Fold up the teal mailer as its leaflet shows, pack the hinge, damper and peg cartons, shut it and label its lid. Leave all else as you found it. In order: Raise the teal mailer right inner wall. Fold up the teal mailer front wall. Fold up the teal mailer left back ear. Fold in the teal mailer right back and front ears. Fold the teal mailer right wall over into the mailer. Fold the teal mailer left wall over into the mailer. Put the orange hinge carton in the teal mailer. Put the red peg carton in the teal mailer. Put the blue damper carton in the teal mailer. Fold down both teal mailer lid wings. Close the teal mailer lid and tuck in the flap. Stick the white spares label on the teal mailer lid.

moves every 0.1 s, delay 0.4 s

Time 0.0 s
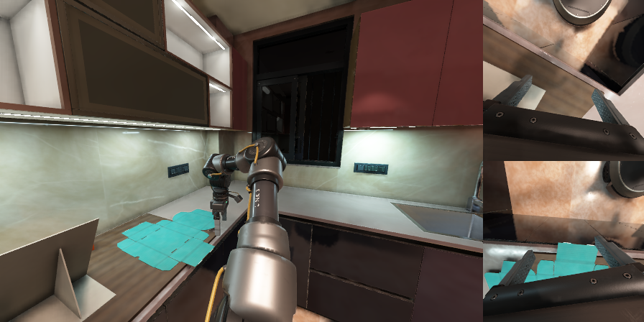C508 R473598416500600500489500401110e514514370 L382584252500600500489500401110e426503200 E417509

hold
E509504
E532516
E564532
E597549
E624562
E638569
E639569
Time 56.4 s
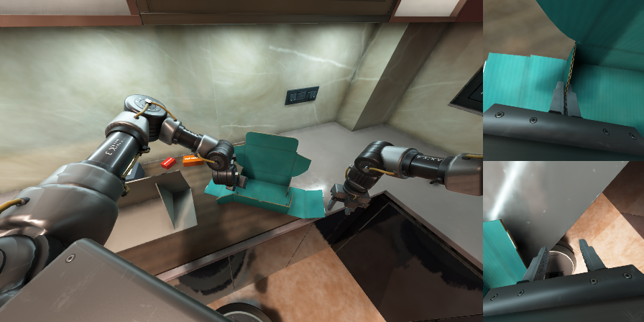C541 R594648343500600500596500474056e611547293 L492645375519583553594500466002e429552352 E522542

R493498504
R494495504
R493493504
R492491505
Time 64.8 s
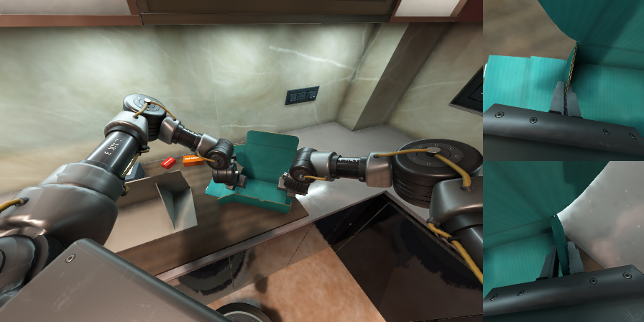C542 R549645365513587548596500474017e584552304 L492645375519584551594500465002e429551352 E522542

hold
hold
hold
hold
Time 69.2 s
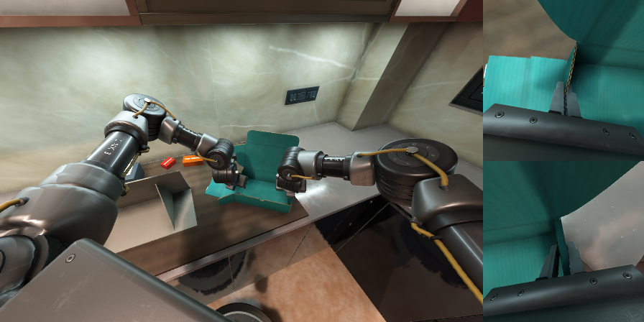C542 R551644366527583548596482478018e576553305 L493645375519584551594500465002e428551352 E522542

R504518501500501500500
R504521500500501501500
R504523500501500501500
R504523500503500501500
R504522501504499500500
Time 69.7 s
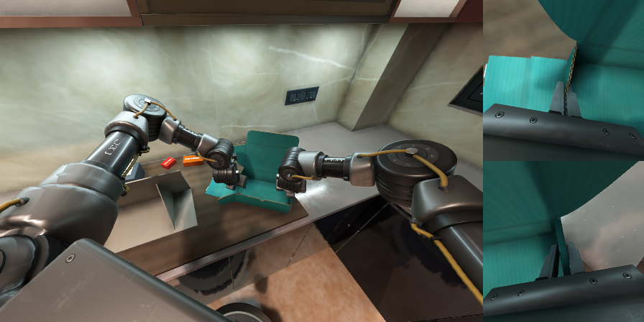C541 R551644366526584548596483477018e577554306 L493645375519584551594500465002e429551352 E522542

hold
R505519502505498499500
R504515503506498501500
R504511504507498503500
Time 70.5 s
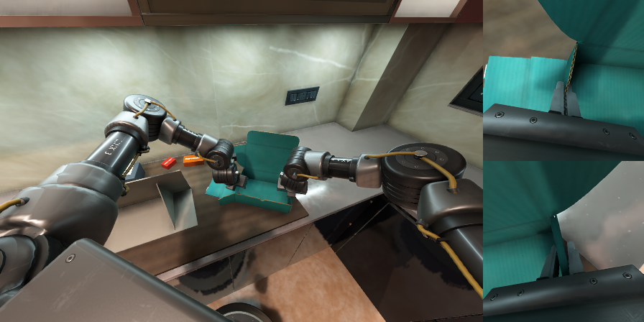C541 R551646366520587546596490475016e581555305 L493645375519584551594500465002e429551352 E522542

hold
R505510503505497498490
R505511503505497499509
hold
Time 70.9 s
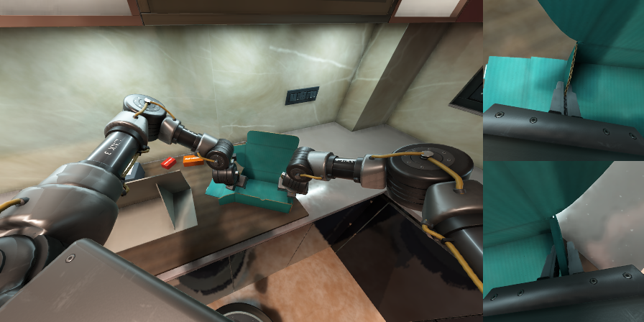C541 R551646366518586547596493475014e583555304 L493645375519584551594500465002e429551352 E522542

hold
R504510503505497497510
R504510503504496496509
R504511502503497494500
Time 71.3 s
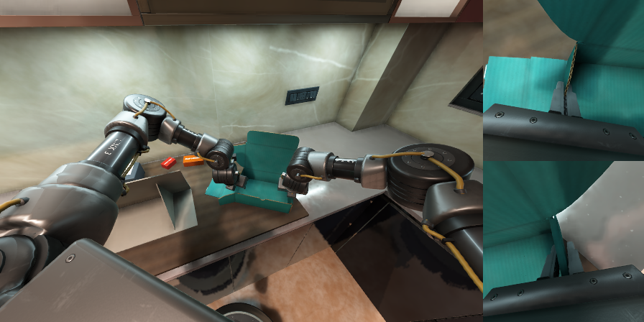C541 R551646366518586547597494475015e583555304 L493645375519584551594500465002e429551352 E522542

R505511502503498492500
R506512502502498491500
R505513502502498491500
R504516502503499493500
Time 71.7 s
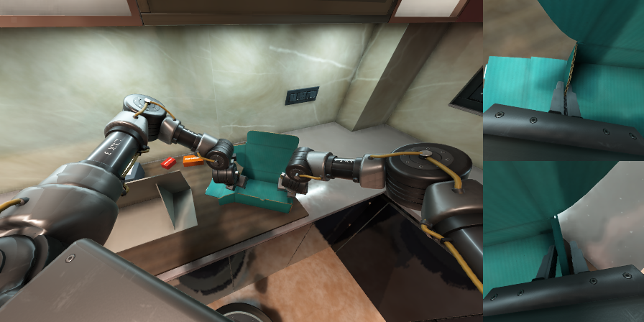C541 R551646366519586547597491477024e582555305 L493645375519584551594500465002e429551352 E522542

R504518503
R504519503
R504520503
R504520503
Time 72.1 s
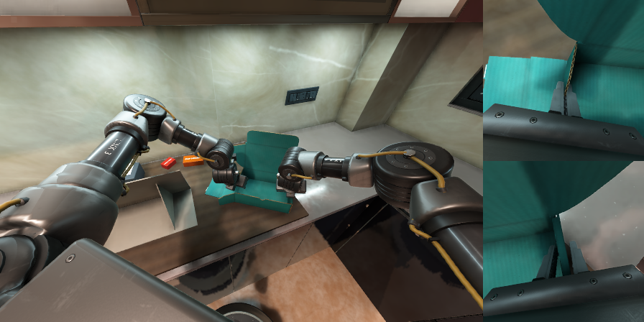C541 R552646366527585545596481478024e577555306 L493645375519584551594500465002e429551352 E522542

hold
hold
R503515504509500503500 L501501502500500500538
R503511504510500508500
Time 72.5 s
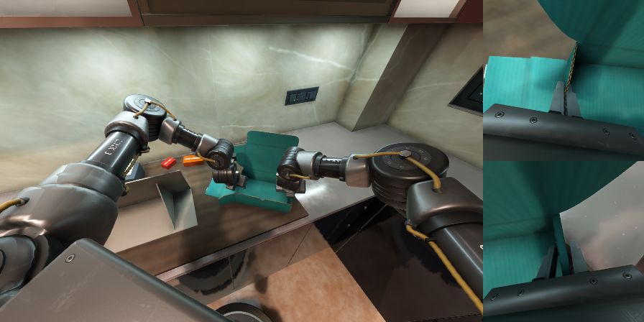C541 R552647366527586544596480479024e575556306 L493645375519584551594500465002e429551353 E522542

R503509504511501511500
R503509504511501511500
R503509504510500507500
L501502502
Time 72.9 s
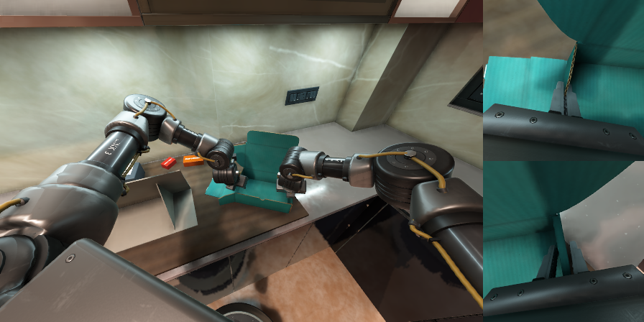C542 R551646365521587545597488479024e580555305 L493645375519584551594500465006e429551352 E522542

L501503502500500500500
hold
hold
hold
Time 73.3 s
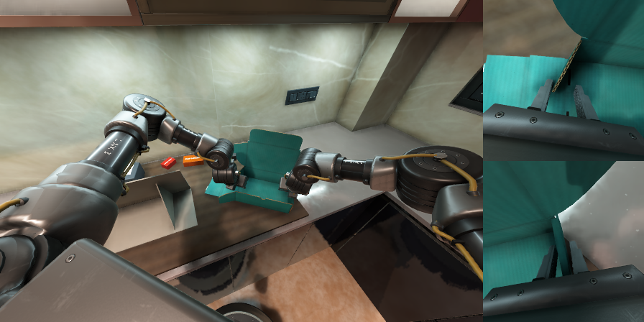C541 R550645366512586549597500477024e587555303 L493645375519584551594500465040e429551352 E522542

hold
R505511502504499498476e500504500 L504499502500494500500
R505511502504499497500 L508496503500489499500
L520496506501489494500
L530498509503493490500e516505501
L536501507502496488500
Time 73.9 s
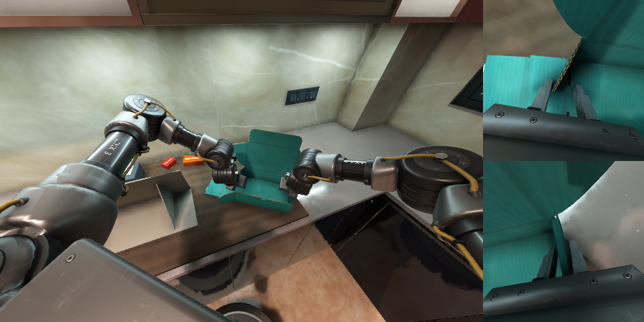C542 R550645366512586549597500477024e588555303 L493645375520584551594500465040e429551352 E522542

L539501503501499489500
L535502500500500491500
L526500498498501494500
L507488495494501498500
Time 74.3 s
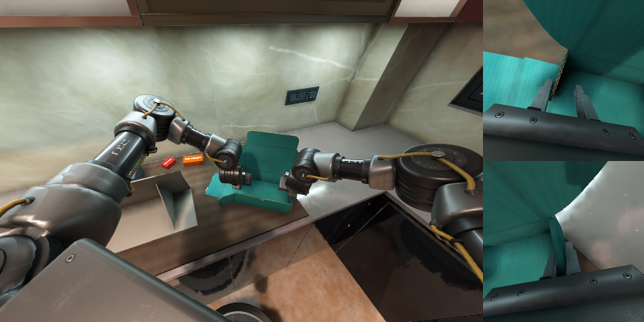C542 R550645366513587548597499476010e586554303 L499644377519581555597493478040e436552353 E522542

L490475491490502502500
L477465486487503505500e479460498
L472463481485503507500e477458496
L464473473485503509500e477467495
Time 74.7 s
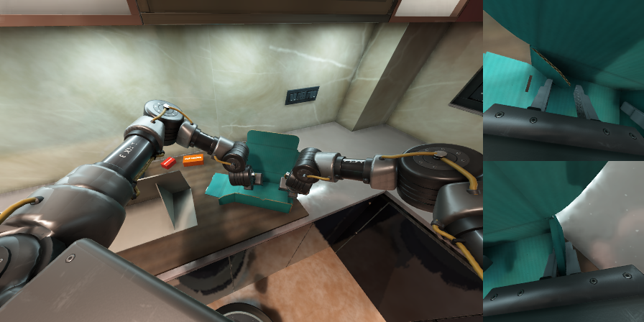C542 R550645366512586549597499477009e587554303 L512643377528578556596481479040e440555353 E522542

L458489467486502511500e478478495
L454498463486501512500e481483495
L453501462486501512500
L453501462487501511500
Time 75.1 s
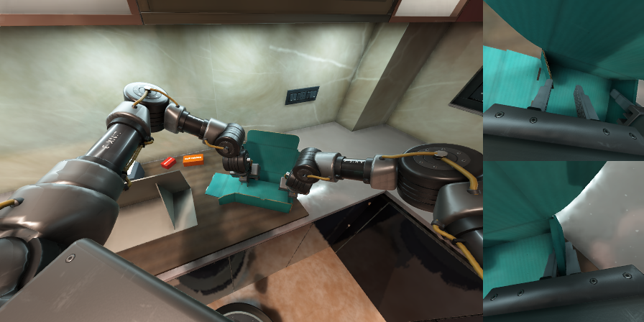C542 R550645366512586549597499477009e587554303 L505630371526587541596481478040e433542352 E522542

L455504464487501511500
L463518473487501510500
L473533485488501508500
L485539505490501504500e492525503
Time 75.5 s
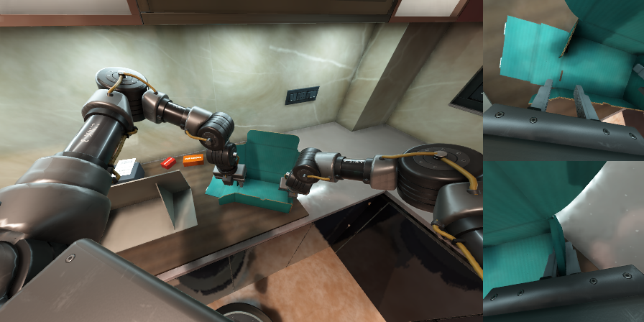C542 R550645366512586549597499477009e587554303 L488627355514596523597491479040e424534350 E522542

L495534524493500500500e495521501
L506521540495500498500
L516510547497500496500
L532504541499500496500
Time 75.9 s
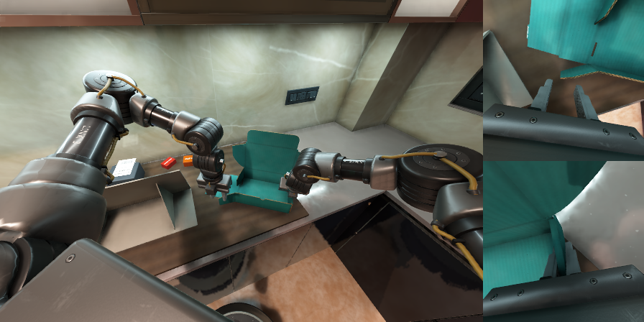C541 R550645366512586549597499477009e587554303 L473633344502600507598499478040e418538349 E522542

L544505526
L547505506500500499500
L544503491
L534503486
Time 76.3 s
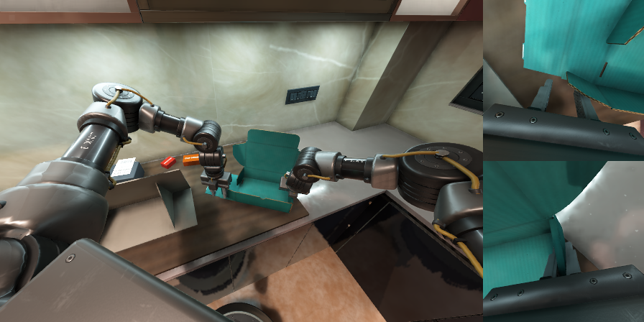C542 R551644366513586549597499477009e587554303 L474642357505600499597495478040e418543350 E522542

L523502489
L499499498501500501500e500495500
L476496508e480490499
L458495516500500502500
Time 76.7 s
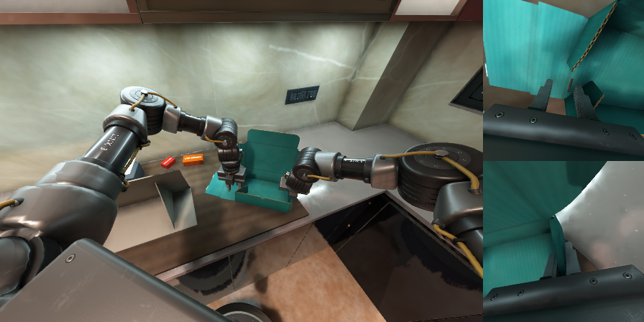C542 R550644366513586549597499476009e586554303 L490643361507600498597493478040e432546352 E522542

L451496521500500502500
L452497527
L457498532500500500500
L462502532499500499500
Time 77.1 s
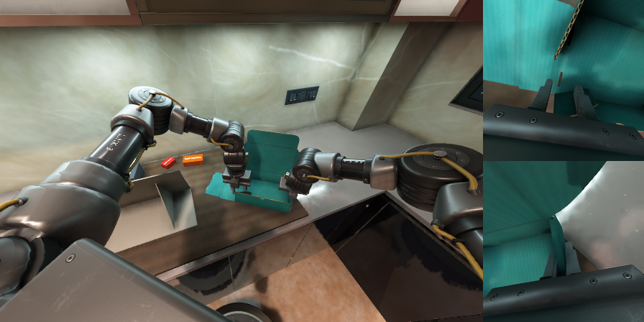C541 R550645366512586549597500476009e586554303 L491643359506600500597494478040e434546352 E522542

L468505529
L477511521
L486515512500500500500
L494512505
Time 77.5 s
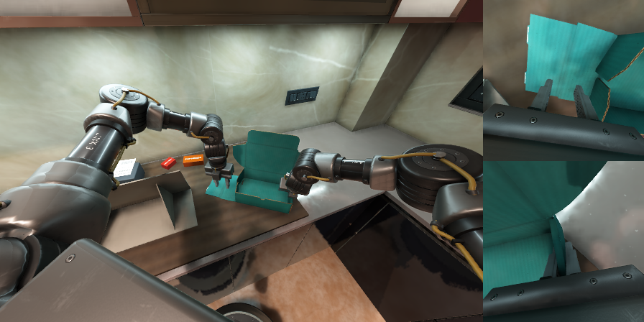C542 R551646366513586549597499477009e587555303 L472642369505600500597495478040e419544350 E522542

hold
hold
hold
hold
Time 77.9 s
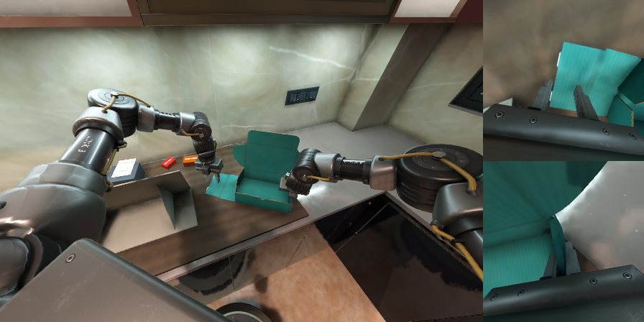C542 R551646366513586549597499477009e587555303 L461645377506600499597494478040e412547348 E522542

hold
L503500501
L504499500
hold
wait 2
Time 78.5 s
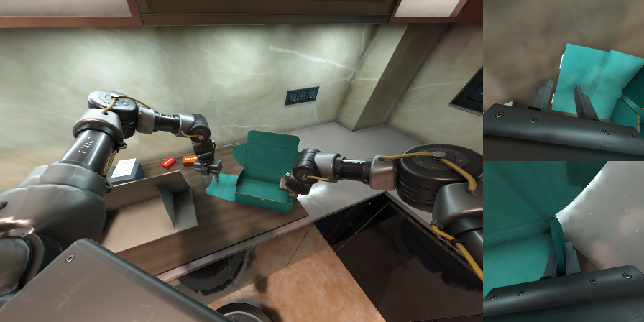C542 R551646366513586549597499477009e587555303 L461646377506600499597494478040e412547348 E522542

L502505502500500500516
L503509502
L504511502
L504510503
L507507501
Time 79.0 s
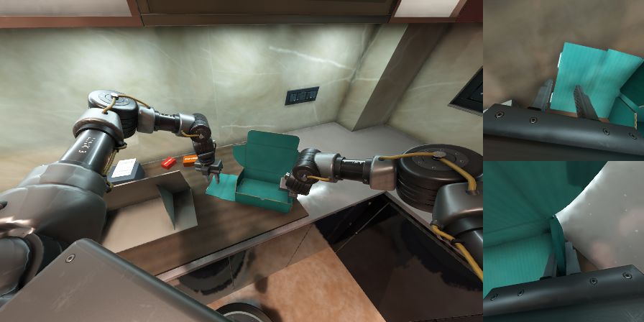C542 R550646366512586549597499477009e587555303 L461646377506600499597494478040e412547348 E522542

L510505500e509499502
L513505499
L516504498
L513502499
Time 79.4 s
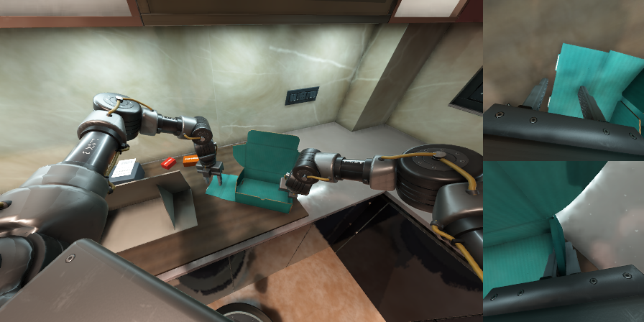C542 R550646366512586549597499477009e587555303 L462649377506600499597494478056e414549349 E522542

L508498500
L508494500
L509489500
L511486499
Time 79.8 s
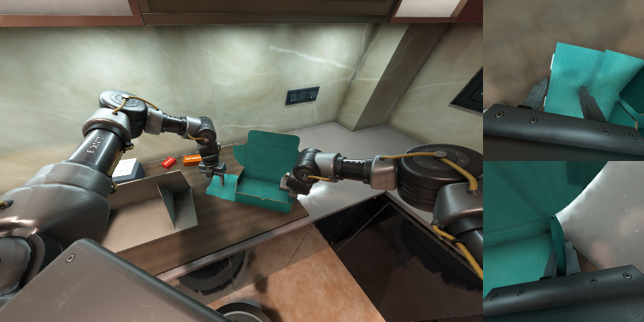C541 R551645366512586549597499477009e587554303 L465649377505600500597495478057e418548350 E522542

L513484498
L516483497
L516483497
L504492501499501501500
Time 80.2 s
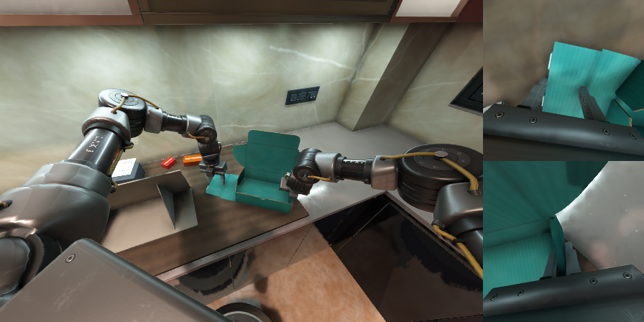C542 R551645366513586549597499477009e587554303 L466646376505600500597496478058e418546350 E522542

L486501505500501504500
L465507511
L453508514
L452511514500499500500
